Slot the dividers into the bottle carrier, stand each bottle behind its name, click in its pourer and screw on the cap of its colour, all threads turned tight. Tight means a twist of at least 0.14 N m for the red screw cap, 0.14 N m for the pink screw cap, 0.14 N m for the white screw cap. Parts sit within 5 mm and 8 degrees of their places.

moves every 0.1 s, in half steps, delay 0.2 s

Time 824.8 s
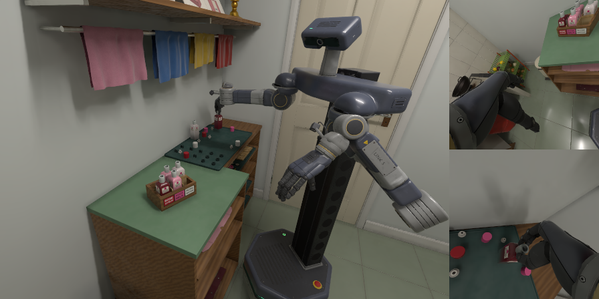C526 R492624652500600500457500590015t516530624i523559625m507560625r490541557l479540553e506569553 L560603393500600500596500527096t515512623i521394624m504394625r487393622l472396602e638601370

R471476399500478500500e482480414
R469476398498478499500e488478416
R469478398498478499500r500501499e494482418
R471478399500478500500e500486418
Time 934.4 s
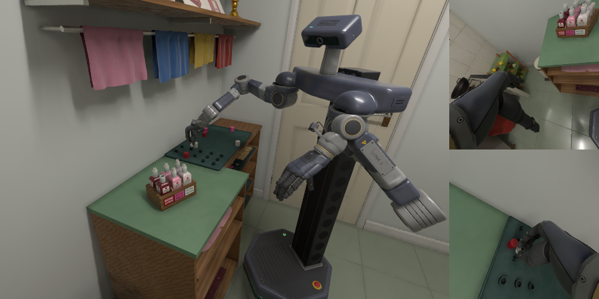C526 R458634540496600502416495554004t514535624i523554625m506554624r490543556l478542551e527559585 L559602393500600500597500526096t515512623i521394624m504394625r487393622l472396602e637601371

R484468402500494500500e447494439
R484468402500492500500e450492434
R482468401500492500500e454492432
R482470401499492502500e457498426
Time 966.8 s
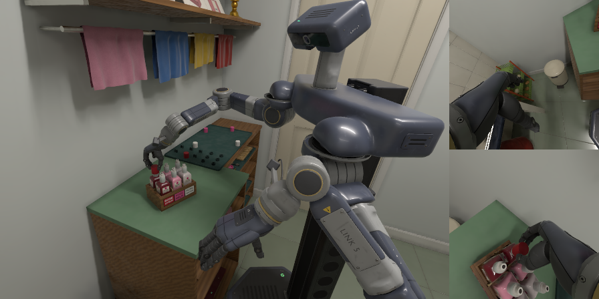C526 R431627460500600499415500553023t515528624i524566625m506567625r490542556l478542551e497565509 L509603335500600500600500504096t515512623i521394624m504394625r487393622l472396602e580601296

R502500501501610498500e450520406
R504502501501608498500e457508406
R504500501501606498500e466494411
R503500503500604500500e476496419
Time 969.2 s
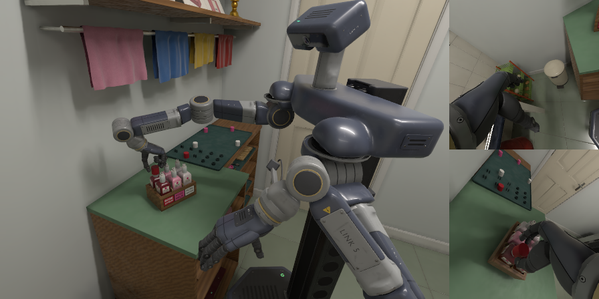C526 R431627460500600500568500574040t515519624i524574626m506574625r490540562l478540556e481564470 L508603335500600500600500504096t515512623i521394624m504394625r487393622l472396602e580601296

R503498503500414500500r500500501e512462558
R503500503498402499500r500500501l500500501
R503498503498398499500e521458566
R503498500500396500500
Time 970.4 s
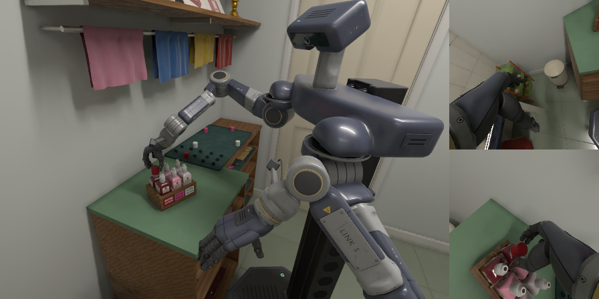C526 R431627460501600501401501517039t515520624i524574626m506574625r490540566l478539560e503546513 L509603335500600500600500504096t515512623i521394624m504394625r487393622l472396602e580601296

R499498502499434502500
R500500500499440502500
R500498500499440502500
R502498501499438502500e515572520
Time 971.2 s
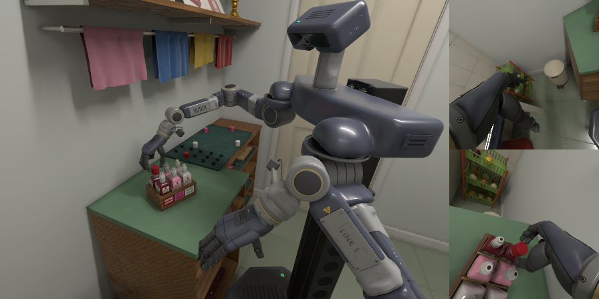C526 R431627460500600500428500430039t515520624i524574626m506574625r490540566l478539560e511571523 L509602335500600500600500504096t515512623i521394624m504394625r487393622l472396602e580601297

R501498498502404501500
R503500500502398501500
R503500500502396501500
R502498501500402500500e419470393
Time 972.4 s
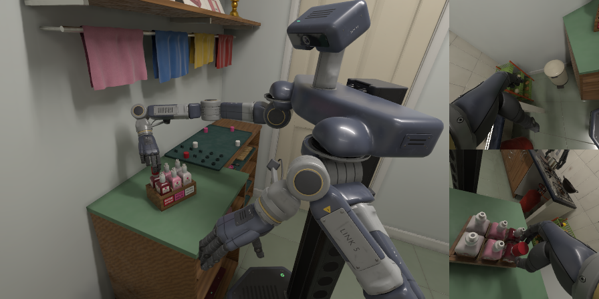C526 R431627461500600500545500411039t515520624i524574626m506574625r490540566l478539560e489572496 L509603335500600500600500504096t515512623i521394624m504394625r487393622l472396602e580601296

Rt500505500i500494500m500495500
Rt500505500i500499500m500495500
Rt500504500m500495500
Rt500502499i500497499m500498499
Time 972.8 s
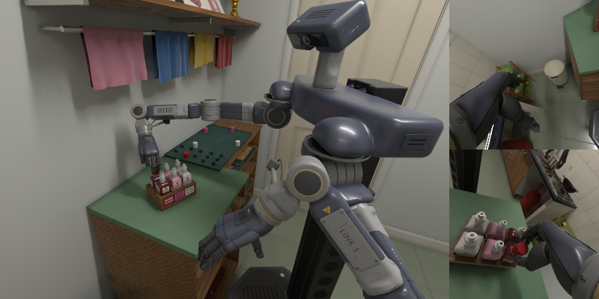C526 R431627460500600500545500411029t515525625i524569626m506569626r490540566l478539560e489572496 L509603335500600500600500504096t515512623i521394624m504394625r487393622l472396602e580601296

Rt501511497i499491498m500494497r500500498l501500498
Rt502521494i498488497m500490496r500500497
R503500503500516500500t502525491i498487496m499488495l501500497
R502500501500554500500t502519495i499491498m499491497r500500497
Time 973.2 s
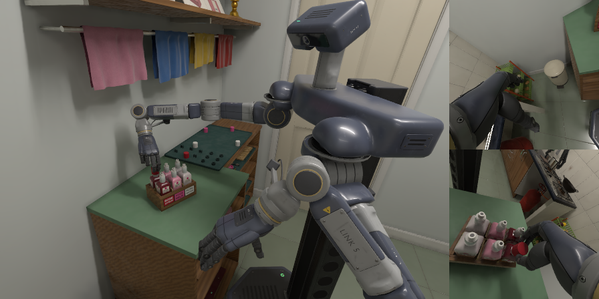C526 R431627460500600500545500411025t515527624i524567625m506567625r490540565l479539559e489572496 L508603335500600500600500504096t515512623i521394624m504394625r487393622l472396602e580601296

R502500501500588500500t502519494i499490497m500490496r500500497l501500497e564518593
R503500503500602500500t503521493i498488497m500489496r500500497
R503500503500602500500t503523492m500488495r500500497l500500498
R503500500499596502500r500501497l500500498e563494562
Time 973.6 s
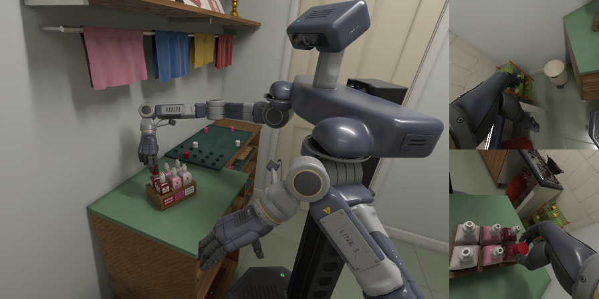C526 R431627461501600501500501400024t515528624i524567625m506567625r490540562l479539555e501576512 L509603335500600500600500504096t515512623i521394624m504394625r487393622l472396602e580601296

R503500500499592502500i498487496l500500498
R503498500499582502500r500501498l500501498
R503498500499574502500e516452518
R502500501500572500500t502521493i498488497m500489496r500501498l500501499e499450504
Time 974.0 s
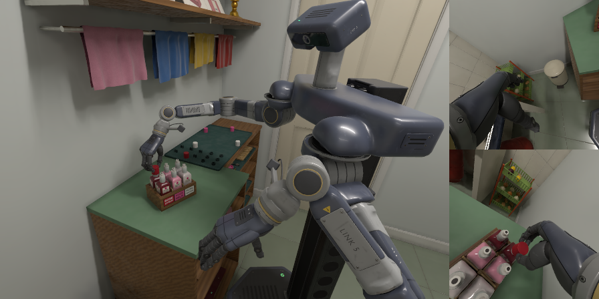C526 R431627461500600500430500429024t515528624i524567625m506567625r490541558l479540553e512572523 L509603335500600500600500504096t515512623i521394624m504394625r487393622l472396602e580601296

R502500501500570500500t501516496i498491498m500492498l500501499e491466495
R501500498500570500500r500501499
R501500498500572500500r499501499l500501499
R502500501500580500500t502519494i499490497m499491496r499502499
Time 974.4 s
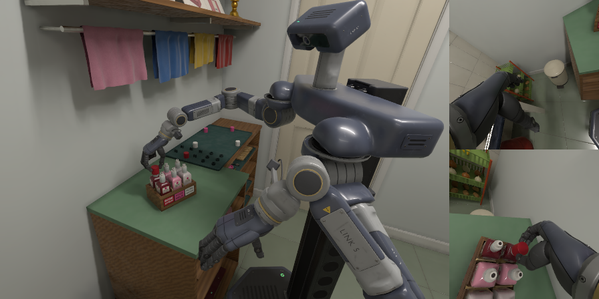C526 R431627460500600500405500468024t515528624i524567626m506567625r490541556l478541551e511564523 L509603335500600500600500504096t515512623i521394624m504394625r487393622l472396602e579601296

R500500503500590500500t502518494e449498459
R500500503500598500500
R500500500500604500500t502520493i498490497e434506426
R500500500500606500500t502523492i498489497m500490496
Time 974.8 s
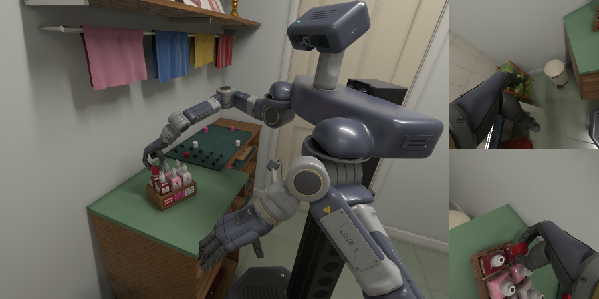C526 R431627460500600500408500539024t515527624i524566625m506566625r490543556l478542551e501563514 L509602335500600500600500504096t515512623i521394624m504394625r487393622l472396602e580601296

R502500501500606500500t502524492e444518416
R503500503500606500500i498488497
R502500501500604500500m500489496e458522412
R504500501501592498500e469508424
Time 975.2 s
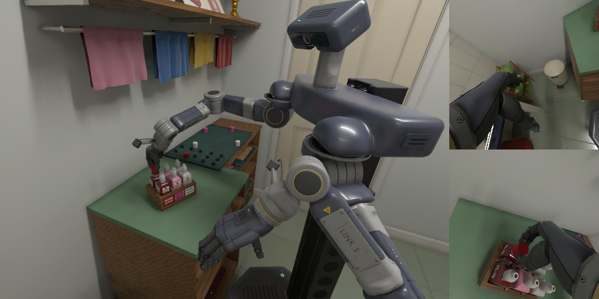C526 R431628460500600499463500593024t515527624i524566625m506566625r490543556l478542551e489567496 L508603335500600500600500504096t515512623i521394624m504394625r487393622l472396602e580601296

R504500501501572498500
R502498504500558500500
R502498504500554500500t506524492e490500458
R505500504500554500500e488488457
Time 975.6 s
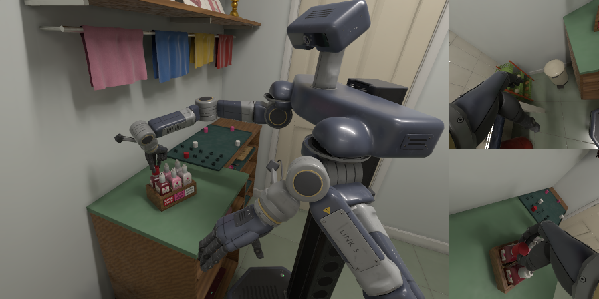C526 R431628460500600500516500599024t512527624i524566625m506567625r490543556l478542551e484570483 L508603335500600500600500504096t515512623i521394624m504394625r487393622l472396602e580601296

R503500503500554500500t509524492e488478452
R503498503500542500500
Rt512524492
hold
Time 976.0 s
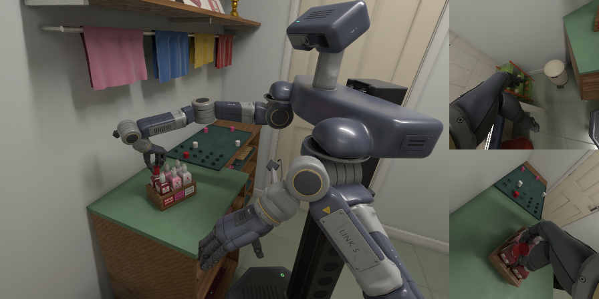C526 R431628460500600500553500585023t509528623i524564625m506567625r490543556l478542551e482566474 L508603335500600500600500504096t515512623i521394624m504394625r487393622l472396602e580601296

hold
R504498501500498500500t513524492
R504498501500480500500e501490511
R503498503499460502500
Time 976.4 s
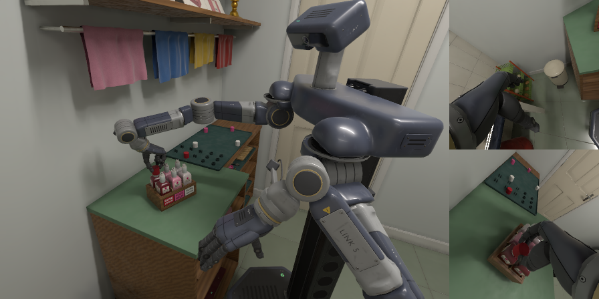C526 R431628460500600500556500583023t510528623i524564625m506567625r490543556l478542551e482567474 L508603335500600500600500504096t515512623i521394624m504394625r487393622l472396602e580601296

R503498503499452502500
R502500504500452500500
R500500503500452500500e509484530
R500498503500456500500
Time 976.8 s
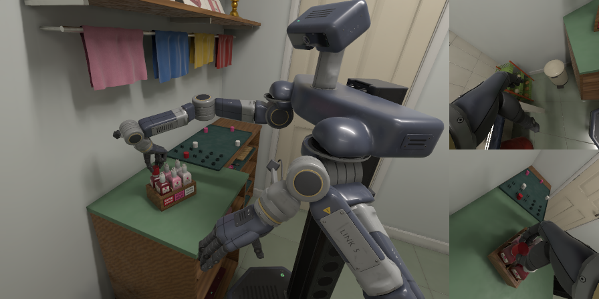C526 R431628460500600500530500595024t518527624i524566626m506566625r490543556l478542551e483564481 L509603335500600500600500504096t515512623i521394624m504394625r487393622l472396602e580601296

R502498501500472500500t500521494i498488496m500493497
R502500501t497516496i498490497m500495498
hold
Rt496518495
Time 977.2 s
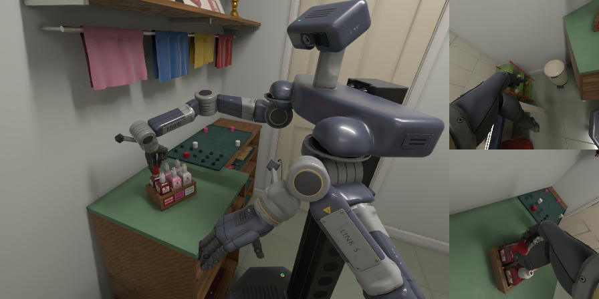C526 R431628460500600500504500600024t521527624i524567626m505565625r490543556l478542551e485561486 L509603335500600500600500504096t515512623i521394624m504394625r487393622l472396602e580601296

Rt497522493i499488496m501493497
R502500501500492500500t498524492i499487496m501491497
R502500501500486500500t498524492
R503498503500490500500
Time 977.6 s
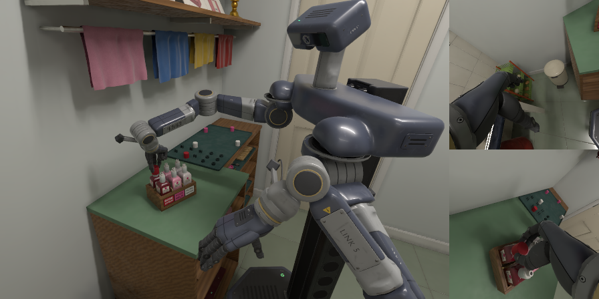C526 R431628460500600500502500600024t519527624i524567625m506565625r490543556l478542551e485561486 L508603335500600500600500504096t515512623i521394624m504394625r487393622l472396602e580601296

Rt497517495i498490497m500494497
R502500501t497519494i498489497m500493497
Rt497521493i498488497m500492497
Rt498517495i499490498m500493498
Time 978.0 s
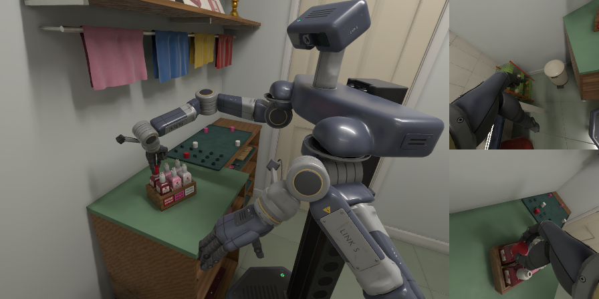C526 R431628460500600500498500600024t518527624i524567625m506566625r490543556l478542551e485561487 L508603335500600500600500504096t515512623i521394624m504394625r487393622l472396602e580601296

Rt499506499i500497499m500498499
Rt500499500i500501500m500501500
Rt500498500i500502500m500502500
Rt500497500i500503500m500503500
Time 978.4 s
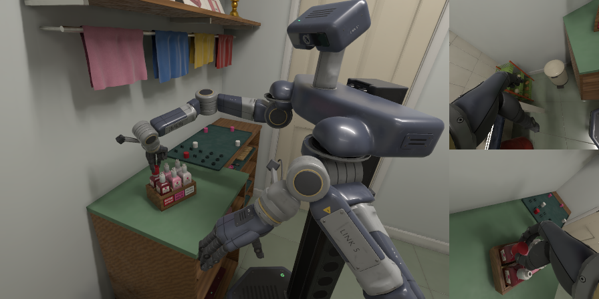C526 R431628460500600500498500600025t518527624i524568626m506566625r490543556l478542551e485561487 L509603335500600500600500504096t515512623i521394624m504394625r487393622l472396602e580601296

Rt500496500i500504500m500504500
Rt499494500i500506500m500507500r500498504l501498504
Rt498495500i499504500m501505500r500499504l500499503
Rt497497500r500498507l501498506
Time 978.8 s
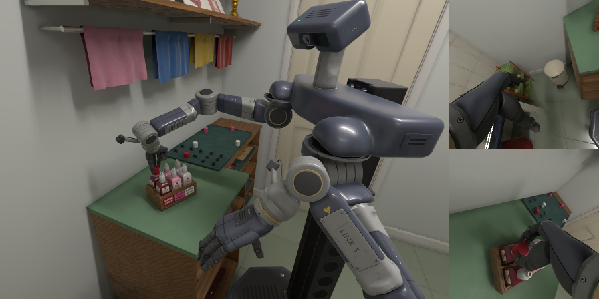C526 R431628460500600500498500600033t518523624i524572626m506570625r490543556l478542551e485561487 L508603335500600500600500504096t515512623i521394624m504394625r487393622l472396602e580601296

Rr500499504
R502494501r500500503l500500503
R502476507500496500500r500500502l500500502
R505456519500490500500r500499503e509466520
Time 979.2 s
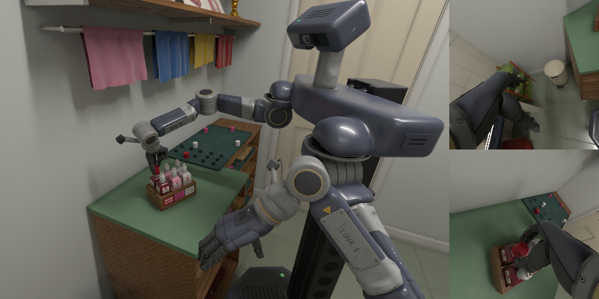C526 R431628460500600500498500600041t516519624i523575626m507575625r490541563l479539557e485561487 L509603335500600500600500504096t515512623i521394624m504394625r487393622l472396602e580601296

R511456550500474500500
R519470582498458499500l501500501
R522498603498448499500
R523522606499446502500e578484604
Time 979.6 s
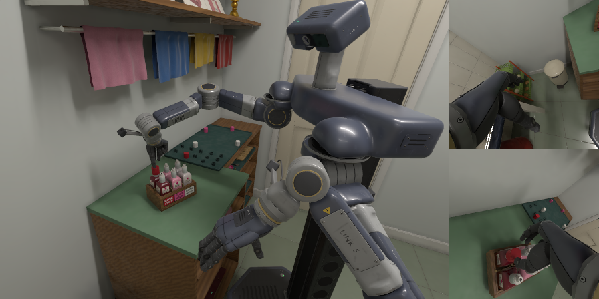C526 R432620468500600500483500599041t515519624i523575626m507575625r490540565l478539559e491554500 L508603335500600500600500504096t515512623i521394624m504394625r487393622l472396602e580601296

R522536603499446502500
R522538600500446500500
R520540599500446500500e596508575
R520540599500446500500e598508564
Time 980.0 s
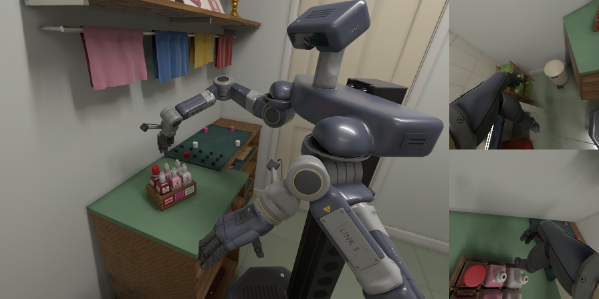C526 R437625491500600500445500584041t515519624i523575626m507575625r490540566l479539559e510553522 L509603335500600500600500504096t515512623i521394624m504394625r487393622l472396602e580601296

R522538600500448500500e597512552
R522540600499448502500e593512541
R522540597499448502500e577514529
R520538593500448500500e557508518
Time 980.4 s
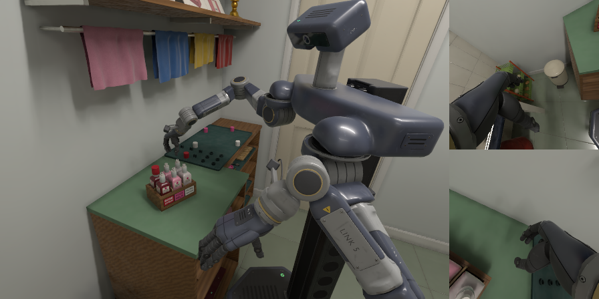C526 R441634513501600500417501555041t515519624i523575626m507575625r490540566l479539559e531555533 L509603335500600500600500504096t515512623i521394624m504394625r487393622l472396602e580601296

R516532582500454500500e540512511
R512524571500462503500e531532510
R513524564502466501500e534554509
R513524567502464501500e533588504
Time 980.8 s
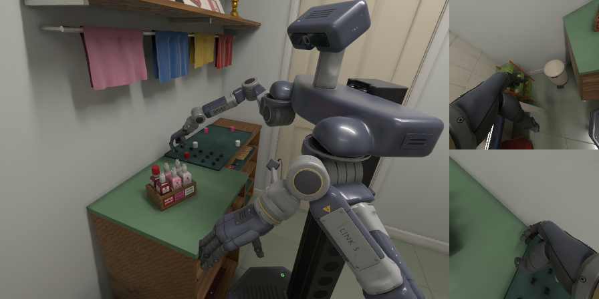C526 R445643534501600499402501519041t515519624i523575626m507575625r490540566l479539559e541559537 L508602335500600500600500504096t515512623i521394624m504394625r487393622l472396602e580601297

R513526570502462501500e525610494
R516528569502460501500e504602485
R515526561500464500500e485576480
R512520548502472501500
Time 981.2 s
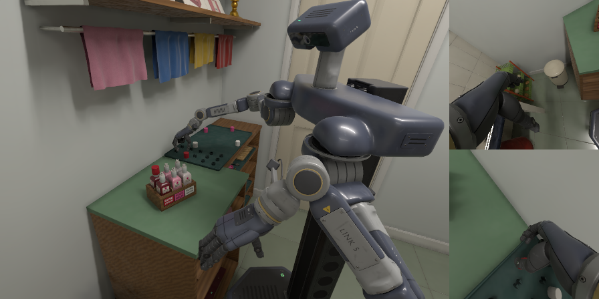C526 R448649549500600499400500492041t515519624i523575626m507575625r490540566l479539559e546580536 L509602335500600500600500504096t515512623i521394624m504394625r487393622l472396602e580601296

R508510525503484500500
R505500507503494500500
hold
hold
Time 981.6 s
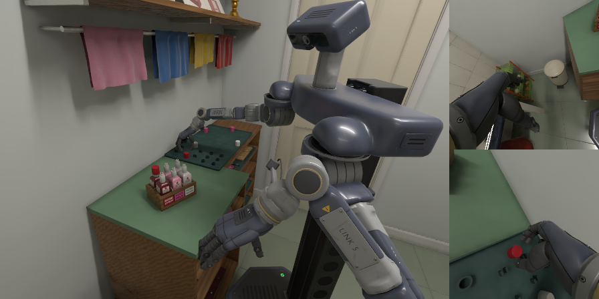C526 R449652556501600499402500479041t515519624i523575626m507575625r490540566l479539559e543585533 L508602335500600500600500504096t515512623i521394624m504394625r487393622l472396602e580601296

R500498500500500500500
hold
R501506498
R503520500
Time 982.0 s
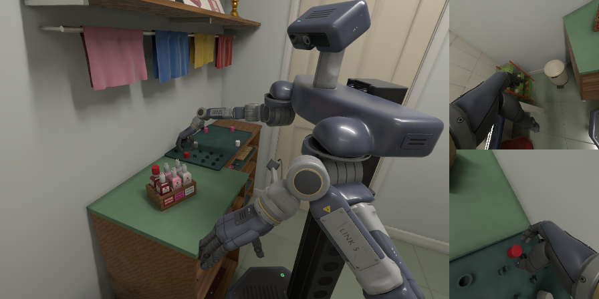C526 R449652556500600500402500479041t515519624i523575626m507575625r490540566l479539559e542585533 L509602335500600500600500504096t515512623i521394624m504394625r487393622l472396602e580601296

R503530500
R501534498
R500524500
R501510498
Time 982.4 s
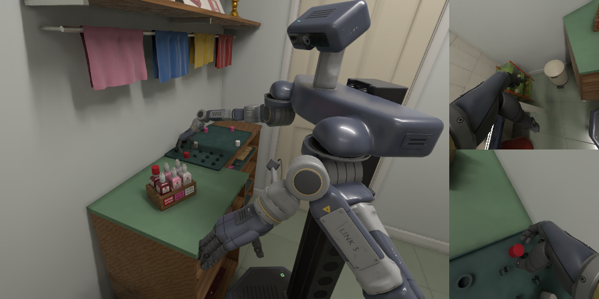C526 R449657556500600500402500479041t515519624i523575626m507575625r490540566l479539559e541589532 L509602335500600500600500504096t515512623i521394624m504394625r487393622l472396602e580601296

R503500500
hold
hold
R501498498t500505500i500494500m500495500
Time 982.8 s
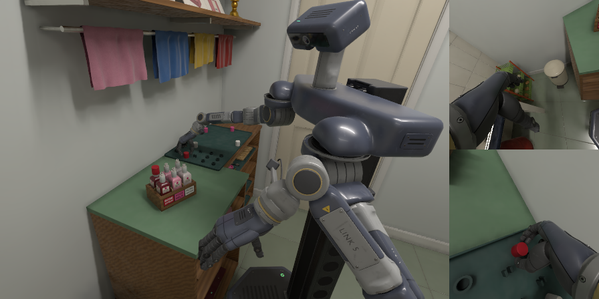C526 R449660556500600500402500479041t515519624i523575626m507575625r490540566l479539559e540590531 L508602335500600500600500504096t515512623i521394624m504394625r487393622l472396602e580601296

hold
Rt500505500i500494500
Rt500504500i500494500m500495500
Rt500504500i500494500
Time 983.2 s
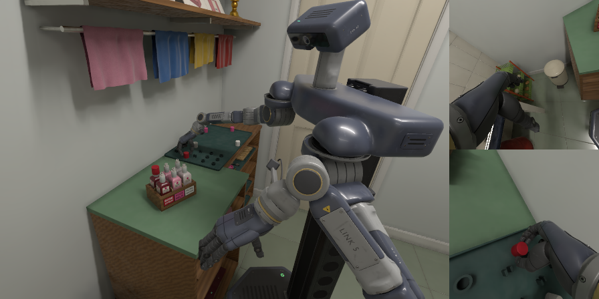C526 R449660556500600500402500479032t515523624i523569626m507570625r490540566l479539559e540590531 L508602335500600500600500504096t515512623i521394624m504394625r487393622l472396602e580601296

Rt500499500i500499499m500495500
Rm500495500
Rm500495500
Rt500506499i500497500m500499500
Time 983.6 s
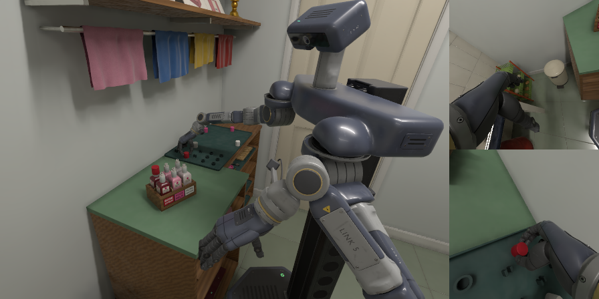C526 R449659556500600500402500479028t515523625i524567626m507565625r490540566l479539559e540590531 L509602335500600500600500504096t515512623i521394624m504394625r487393622l472396602e580601296

Rt501517497i499493499m499496498r500501498l500500498
Rt501524493i499489497m499493496r500500497
Rt501520494i499491497l501500497
R503486497500498500500t501518495i499490497m500491496r500500497
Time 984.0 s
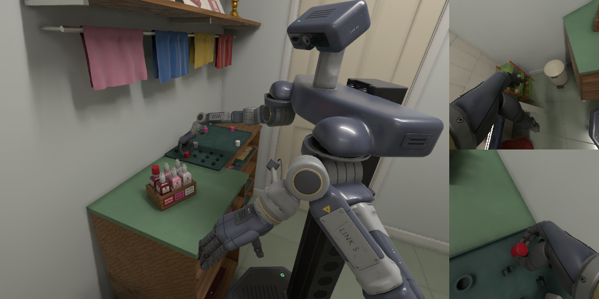C526 R449659556500600500402500479025t515525624i524566625m506564625r490540565l479539558e540590531 L509602335500600500600500504096t515512623i521394624m504394625r487393622l472396602e580601296

R506464492500496500500i498489497r500500497l501501498
R515442479502490501500l500500498
R528428456500480500500m500491497r500500497l500500498e545464518
R537426435500472500500e550462517
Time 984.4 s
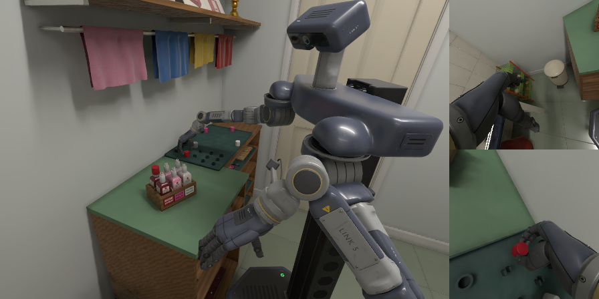C526 R450655555500600500403500476024t515526624i524565625m506564625r490540561l479540555e544587533 L508603335500600500600500504096t515512623i521394624m504394625r487393622l472396602e580601296

R543436421500464500500t502521494i499488497m500490496r500501497l500501498e548476511
R545448413498458499500t503523493i498487496m499489495l500501498e539484506
R543458409498456499500t503526492i498486496m499488495r500501498e530486504
R539464403497452500500r500501499l500501499e519490502
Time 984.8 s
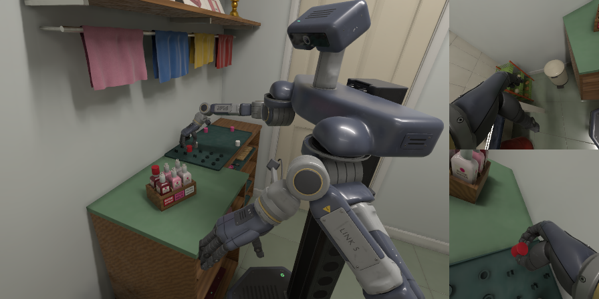C526 R458640540500600501411500454024t515526624i524565625m507564625r490540558l478540553e555581536 L509602335500600500600500504096t515512623i521394624m504394625r487393622l472396602e580601296

R536466401497450500500r500501499l500501499e509490502
R532466400500448500500r500501499e496490502
R528466399500446500500e480490502
R521466401498444499500e468488502
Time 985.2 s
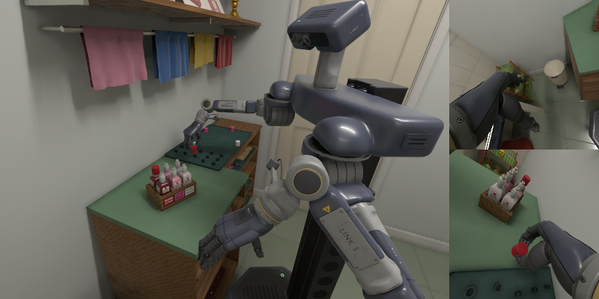C526 R466632520500600501433500426023t515526624i524565625m506564625r490541557l478541551e557578537 L509602335500600500600500504096t515512623i521394624m504394625r487393622l472396602e580601296

R514466403498444499500r499501499e453488501
R506466407498444499500t503522493i498488496m500490496e440486498
R499466412498444499500t502520495i498489497m500491497e428486493
R491466416498444499500t502518495m500492497r500501500e418484487
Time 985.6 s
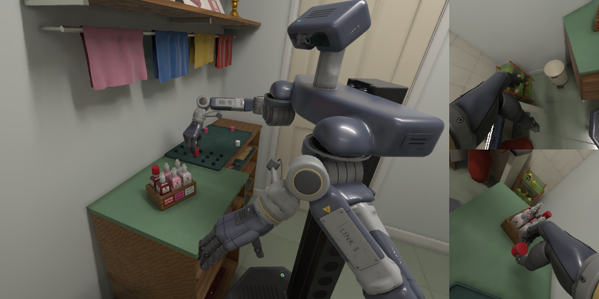C526 R470625498500600501470501405023t515526624i524565625m506564625r490542556l478542551e548575537 L508603335500600500600500504096t515512623i521394624m504394625r487393622l472396602e580601296

R484466418500446500500e407482479
R476466421499446502500e401480469
R471466425497444500500e397482458
R463468429498444499500t502520495m500491497e389476444
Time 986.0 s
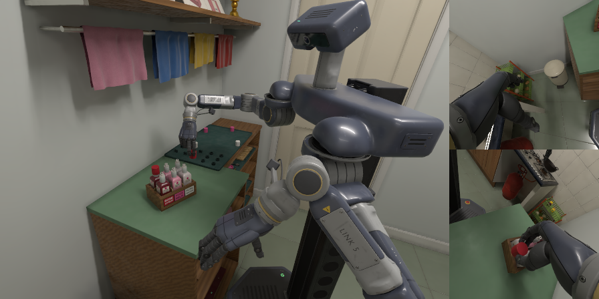C526 R467618480500600501512501401024t515526624i524565626m506564625r490543556l478542551e528571532 L508602335500600500600500504096t515512623i521394624m504394625r487393622l472396602e580601296

R454468432500446500500t502518495m500492497
R446470436502446501500t502520494m500491496
R441478439500446500500t502519495m500492497
R436496443500446500500
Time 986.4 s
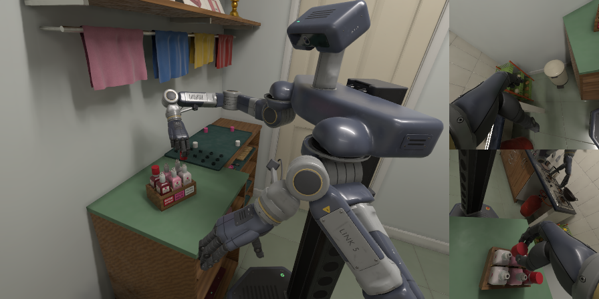C526 R458611464500600500552500415024t515525624i524565626m506564625r490543556l478542551e504566517 L508603335500600500600500504096t515512623i521394624m504394625r487393622l472396602e580601296

R432522448502448501500t502520494i498489496e418488372
R446542462502462501500t503522493i498487496m499490496e443500389
R472550480500480503500t503525492i498486495m499489495e470516435
R493542497500492503500t503526492m499488495e490516471 Le500496497
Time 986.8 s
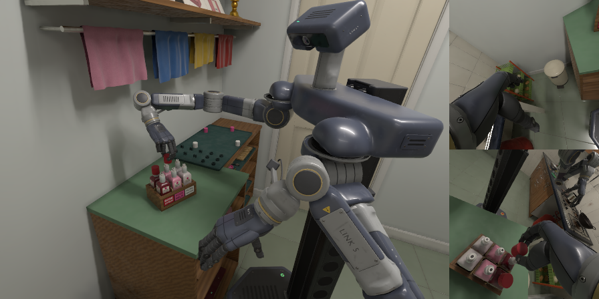C526 R443612452501600500581499441024t515525624i524565625m507564625r490543556l478542551e487564492 L508603335500600500600500504096t515512623i521394624m504394625r487393622l472396602e580601296

R500520503t502522493i498487496m500490496
R502502504500500500500t502520495i498489497m500492497
Rt502518495
hold
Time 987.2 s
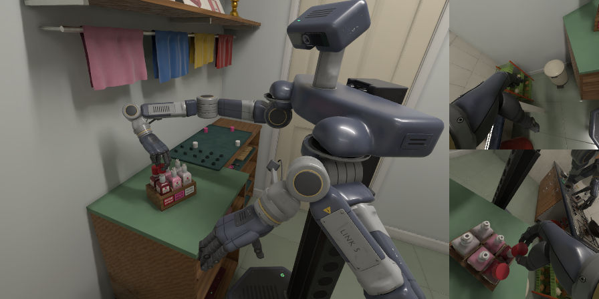C526 R441619450500600500584500446023t515525624i524565625m506563625r490543556l478542551e486566489 L509603335500600500600500504096t515512623i521394624m504394625r487393622l472396602e580601296

R503504500
R503508500
R503512497
R501514498
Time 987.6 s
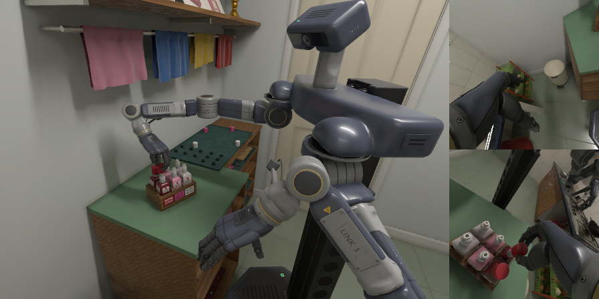C526 R441620450500600500584500446024t515525624i524565625m506564625r490543556l478542551e486567488 L508603335500600500600500504096t515512623i521394624m504394625r487393622l472396602e580601296

R503514500
R504514501
R503514503
R502512501
